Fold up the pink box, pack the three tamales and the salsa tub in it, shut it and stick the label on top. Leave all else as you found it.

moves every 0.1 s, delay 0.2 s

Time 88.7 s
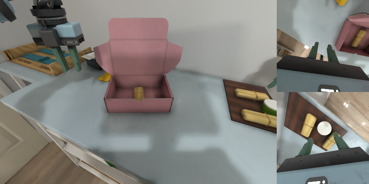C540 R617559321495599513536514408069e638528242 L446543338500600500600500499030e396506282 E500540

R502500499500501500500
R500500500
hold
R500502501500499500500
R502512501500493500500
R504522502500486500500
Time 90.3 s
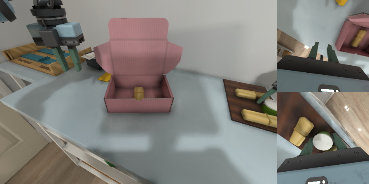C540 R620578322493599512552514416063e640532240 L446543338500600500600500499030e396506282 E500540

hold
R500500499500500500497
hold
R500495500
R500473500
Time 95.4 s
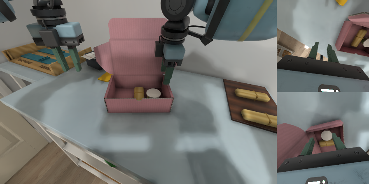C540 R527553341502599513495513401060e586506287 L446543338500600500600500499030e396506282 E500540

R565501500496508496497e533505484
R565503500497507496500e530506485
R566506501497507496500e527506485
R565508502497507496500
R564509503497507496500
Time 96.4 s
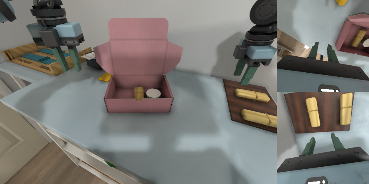C540 R598558341516599496470501405054e616514271 L446543338500600500600500499030e396506282 E500540

R520504501499502498500
R513502501
R506501501
hold
hold
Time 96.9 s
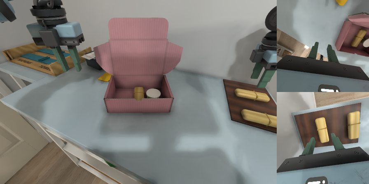C540 R614561342519598492464500407054e618517270 L446543338500600500600500499030e396506282 E500540

R504516499500501500500
R508531498
R509534498
R506529499e506509496
R504522499
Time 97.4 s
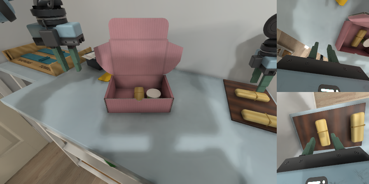C540 R617568341519598492463500407054e620520270 L446543338500600500600500499030e396506282 E500540

R503516499500500500497
R502508499500500500496
R501502500
R500501500500500500497
hold
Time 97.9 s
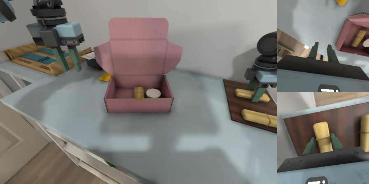C540 R619579341519598492463500407050e622523269 L446543338500600500600500499030e396506282 E500540

R500501500500500500497
hold
R501501501500500500497
hold
hold
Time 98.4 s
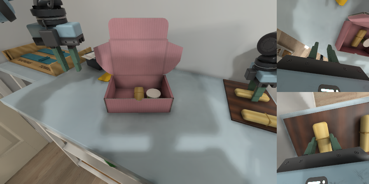C540 R619579340519598492463500407044e622524269 L446543338500600500600500499030e396506282 E500540

R500501500501500500497
hold
R500496500
R500474500
R497450500500499500500
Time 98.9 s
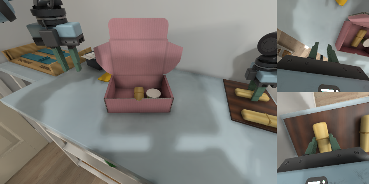C540 R619579341519598492463500407040e622524269 L446543338500600500600500499030e396506282 E500540

R482447499500493500500e490476501
R465459498500487500500
R451475497500481499500
R442488497500476499500
R439494497500474500500e487491508
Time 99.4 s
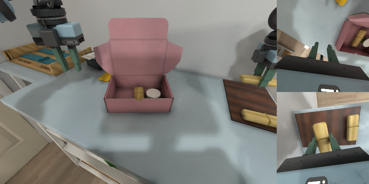C540 R612559340520598495473500404040e619515269 L446543338500600500600500499030e396506282 E500540

R438495497500474500500e483490511
R438495498500474500500e480491513
R438497498499473500500e478493514
R438498498499474500500e475493515
R438498498500474500500e473494515
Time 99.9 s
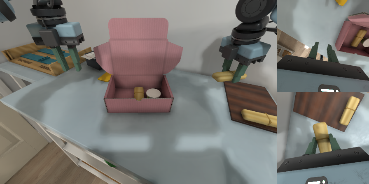C540 R579554339521598505520500402040e611510274 L446543338500600500600500499030e396506282 E500540

R438498499500474501500e470495516
R438499500500474501500e467498517
R438500500500474500500e464498516
R438502500500473500500e462499515
R438500500500474500500e461500513
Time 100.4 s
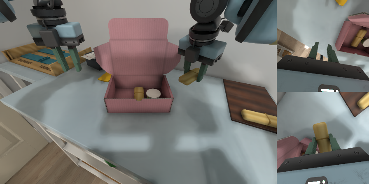C540 R545553339516598513565500424040e595507283 L446543338500600500600500499030e396506282 E500540

R439501500500474500500e458501512
R438502501500474500500e457503509
R439501501501474501500e457503507
R447500500501477500500
R456500500500481500500
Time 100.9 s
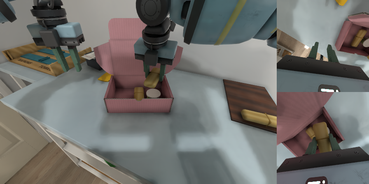C540 R511554340508598519593499464040e572507290 L446543338500600500600500499030e396506282 E500540

R470501500500487500500
R481501500500492501500
R488500500500495501500
R490500500500496500500
R494500500501497500500
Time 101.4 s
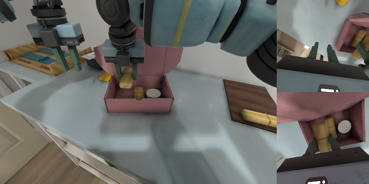C540 R490554341501598521600500495040e556510292 L446543338500600500600500499030e396506282 E500540

hold
R500499500
hold
R500503501
R499521506
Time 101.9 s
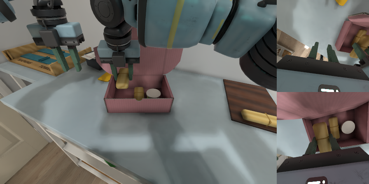C540 R487555341500598521600500499040e554510292 L446543338500600500600500499030e396506282 E500540

R499539510e498518507
R499547507e500519507
R499544503
R500534501
R500523500500500500509
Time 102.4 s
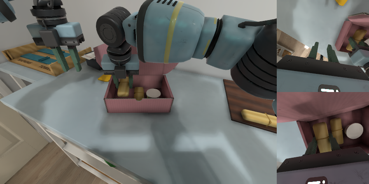C540 R486569343500598521600500499040e554517294 L446543338500600500600500499030e396506282 E500540

R500512500
hold
hold
hold
hold
R500473498
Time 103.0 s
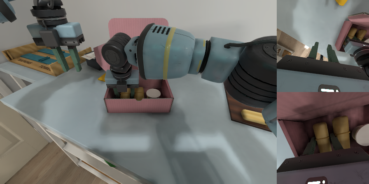C540 R486580344500598521600500499049e555523296 L446543338500600500600500499030e396506282 E500540

R502446496500500500504e499471492
R510439493500498500500
R521449490500495500500
R540472489500490500500
R555493487500485500500e563497495
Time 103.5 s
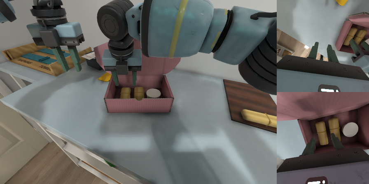C540 R489559341500598521600500502053e556513294 L446543338500600500600500499030e396506282 E500540

R562503485499483500500e569503491
R563505484499482499500e568508486
R563506484500482499500e565510481
R563506485500482499500
R563505485499482500500
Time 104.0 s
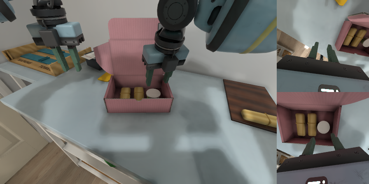C540 R519555333494598520595500530053e587511288 L446543338500600500600500499030e396506282 E500540

R563506485499483500500
R563506485500483499500e549517465
R562505484500482499500e544513461
R562504484499482499500
R562504484499483499500
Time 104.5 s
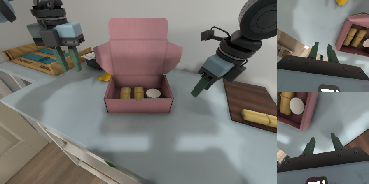C540 R553558324487598517580500560053e618520272 L446543338500600500600500499030e396506282 E500540

R562505485500483499500
R561505485500482500500
R558505486500483500500
R551503488500486499500
R533502492500490499500
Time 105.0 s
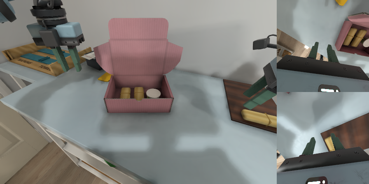C540 R586560315482598512556500583053e636530249 L446543338500600500600500499030e396506282 E500540

R517501496500495499500
R511501498500497499500
R510501498500497499500
R510501497499497500500
R511501497499497500500
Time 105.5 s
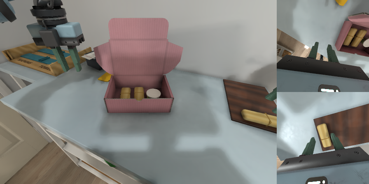C540 R601561311481598510544500590053e640533240 L446543338500600500600500499030e396506282 E500540

R511501498500497500500
R510501498500497500500
hold
R501500499
hold
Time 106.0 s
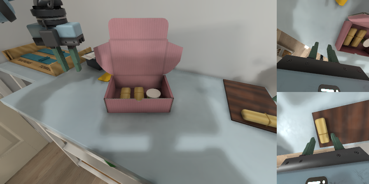C540 R606562310481598508539501592053e641534237 L446543338500600500600500499030e396506282 E500540

hold
R496521502e500501497
R491542503501499500500
R491541503
R494529502500499500497
R497515501500500500496
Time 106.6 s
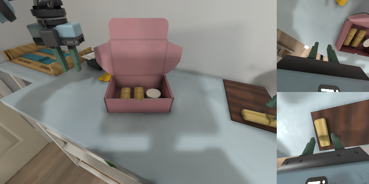C540 R604571310481598508539500592053e641535236 L446543338500600500600500499030e396506282 E500540

hold
R500500500500500500497
hold
R500500501500500500497
hold
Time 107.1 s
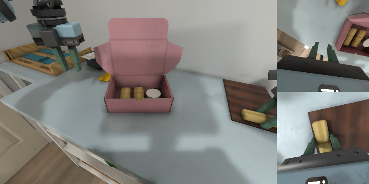C540 R602579311481598508538500592046e641537236 L446543338500600500600500499030e396506282 E500540

R500500500500500500497
hold
hold
R500495500500500500497
R500473500
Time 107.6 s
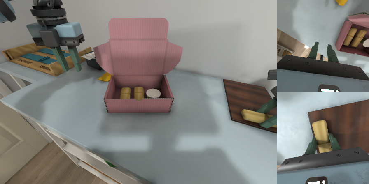C540 R602579311481598508538500592041e641537236 L446543338500600500600500499030e396506282 E500540

R497451501500501500500
R483449504500504500500
R467460508500509500500e489482525
R452478512500514500500e486482529
R443492515500517500500e483483532
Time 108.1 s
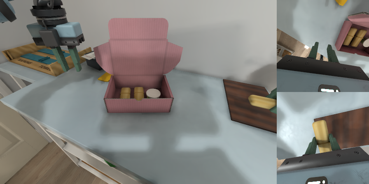C540 R598560313481598509542500591040e640533241 L446543338500600500600500499030e396506282 E500540

R440498516500519500500
R440498516500519501500
R439499515500519501500
R439498516500519501500e465483538
R440498516500519501500e461482536
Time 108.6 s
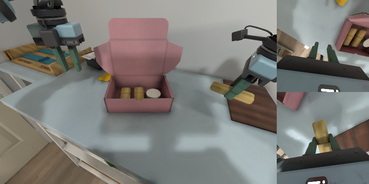C540 R567556321485598514569500572040e629524259 L446543338500600500600500499030e396506282 E500540

R440497515500519501500e456483535
R440498515500519501500e452485533
R440498516501519501500e447485530
R440498516500519500500e444487526
R441498515500519500500e441489522
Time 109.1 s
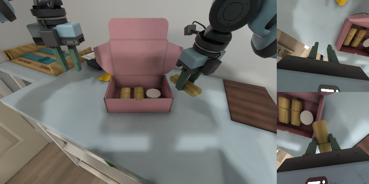C540 R534555330491598518590500543040e607516279 L446543338500600500600500499030e396506282 E500540

R444498514500518501500e442491517
R450498513501516501500
R464499510501512500500
R477500506500508500500
R486499504500505501500
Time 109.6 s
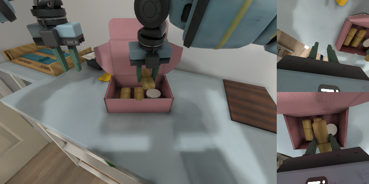C540 R504555338498598521599500512040e576510291 L446543338500600500600500499030e396506282 E500540

R489499503500503501500
R490499503500503500500
R490500503500503500500
R490500503501503500500
R491500502501503500500
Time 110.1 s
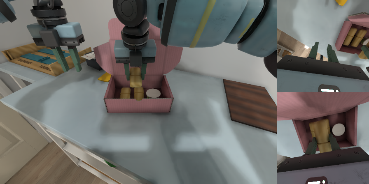C540 R497554341499598520600500503040e565510292 L446543338500600500600500499030e396506282 E500540

R494499501
hold
hold
hold
R501517505
R501533509e501513505
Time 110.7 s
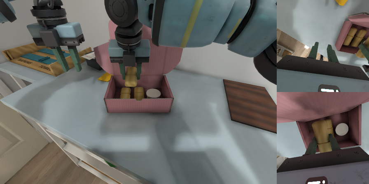C540 R494554341500598521600500500040e560510293 L446543338500600500600500499030e396506282 E500540

R500538508
R500533503
R500526500
R500518500500501500509
R500509500
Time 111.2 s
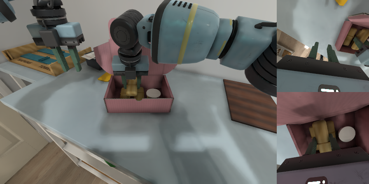C540 R494569344500598521600500500040e561517295 L446543338500600500600500499030e396506282 E500540

hold
R500500500
hold
hold
R500478497 L502498507496488496500
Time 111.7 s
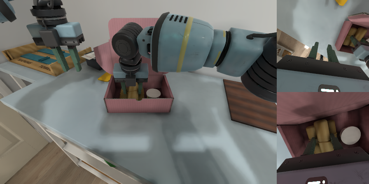C540 R494574344500598521600500499049e562519296 L446543338500600500600500499030e396506282 E500540

R501455495500499500497e499477493 L504496514492476492500
R504447495501496502496e506473491 L505495516490471491500
R510452496502493503500e515477491 L505495515490471491500
R518457499506485506497 L505496516491472491500
R525463501509477509500 L505495516491472491500
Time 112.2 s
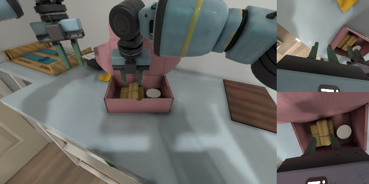C540 R495559343499598522600501501045e563512293 L448541342510599491596492528030e401507285 E500540

R529467502510473511497 L505495516491471491500
R530468502510473511500 L506495516491471492500
R529468502510473511497 L505495516491472491500
R529468502510473511500 L505495516491472491500
R529469502510473510497e534511488 L504495516491472491500
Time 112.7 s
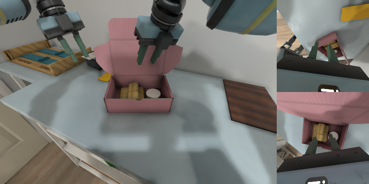C540 R507538343472591531590513542039e586510288 L450539351533593486565488575030e407510289 E500540

R529468502510473510500 L505495516491472491500
R528467504511473511497 L504495516491471491500
R526470507511473511500 L504495515491473492500
R520476515510475510500 L502497510494483494500
R514481524509477509500
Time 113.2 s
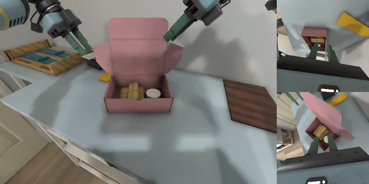C540 R523520344440576525554516582030e603517283 L453536359554584494516497599030e408513291 E500540

R507488524507481507500
R501495519505486505500
R498499515504490504500
R498500514504492503500
R498500515504492503500
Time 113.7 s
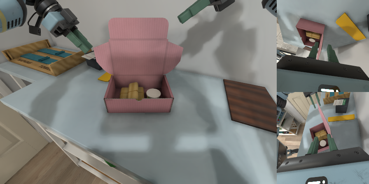C540 R530511354422562508517508598030e594519288 L454535362559581498501502600030e407514291 E500540

R497499515504492503500
R497500510503493502500
R499500504501497501500
hold
hold
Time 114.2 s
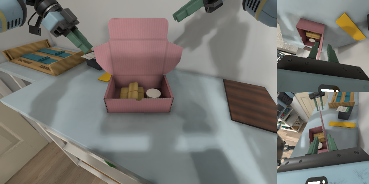C540 R529511361418558500501502600030e578514292 L454535362559581498501502600030e407514291 E500540

hold
hold
R487509501 L508510500e497500498
R475517502 L516519500500499500500
R471521501 L518523500
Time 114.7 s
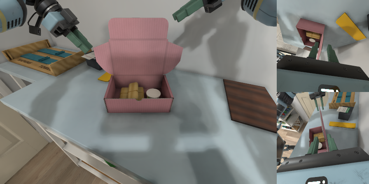C540 R529511361418557500501502600030e577513292 L454535362559581498501502600030e407514291 E500540

R473519500499500500492 L515522500500500500492
R484511499 L509514499
R494503499500500500492
L500500500500499500492
R501500500500500500494
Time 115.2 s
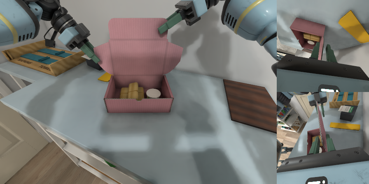C540 R517520361418558499501503600022e577522294 L462545362559581498501502600022e405517291 E500540

L500500500500500500494
R500500500500500500497
L500499500500500500497
hold
hold
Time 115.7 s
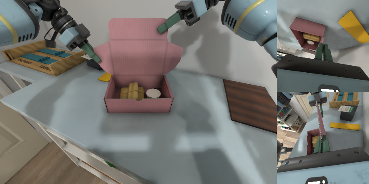C540 R517520362418558499501503600002e578522294 L462545362559581498500502600006e405517291 E500540

R500500500502499500497 L500500500
R500500498510500500500e520507497 L500500500500500500497
R500500496519500501500 L500501500
R501501494523500501500
R500502494528500500500e540517488 Le500499500
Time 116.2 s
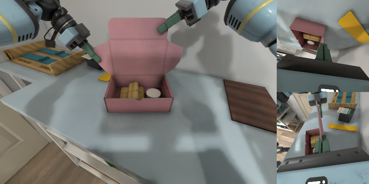C540 R517520361418557505501492600002e581523294 L462545362559581499500502600002e405516291 E500540

R500503493534500501500e541520486
R501504493536500500500e538524484
R501505493537500500500e533526484
R501506495536500500500e528526484
R501506496534500500528e523523485 L500502499
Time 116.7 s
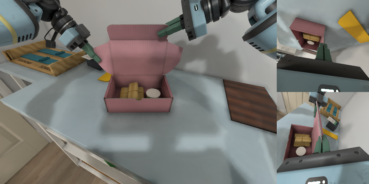C540 R517522357418546536501439579002e602534287 L462545362559581499500501600002e405517291 E500540

R501504497523500500500e514516490
Re507506495
hold
R501500500498500500500
R512493496489500500500
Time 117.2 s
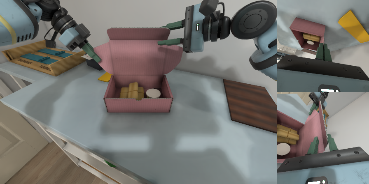C540 R517523355418528551500412548030e612543281 L462545362559581499500501600002e404516291 E500540

R526485491479500500500
R533480491473500500500
R533481495472500499500
R528492502474501495500
R524504508475503490500e484472508 Le500501500
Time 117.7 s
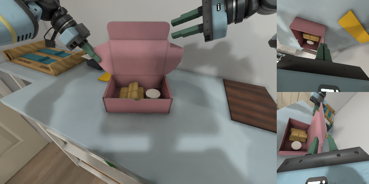C540 R528517352418542540501432574030e613537280 L462545362559581499500501600002e404516291 E500540

R520513512476504487500e478472510
R518517513477504486500
R516519513478504486500
R515518512479504486500
R511520511481503488500
